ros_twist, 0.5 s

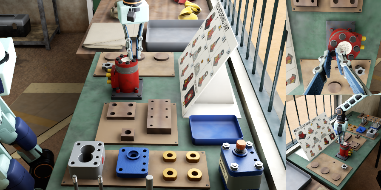R 515 56 968, 0 1 -100, -100 -2 0, 14. Base. Camera 314 -1095 1527, 16 83 -53, 98 -21 -2

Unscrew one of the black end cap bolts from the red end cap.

twist: {linear: {x: 0.000, y: 0.000, z: 0.000}, angular: {x: -0.01, y: 0.00, z: 0.04}}
gripper: {position: 0.021}
cmd_vel: {linear: {x: 0.000, y: 0.000}, angular: {z: 0.000}}
